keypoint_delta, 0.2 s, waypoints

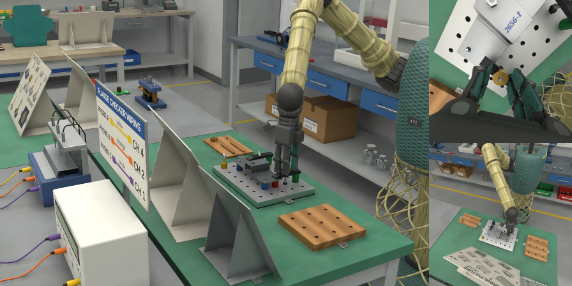R 241 666 1496, 1 100 0, 64 0 77, 40. Camera 753, 0 37 93, 100 -1 0

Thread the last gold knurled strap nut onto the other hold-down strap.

R500500500498499497503499504
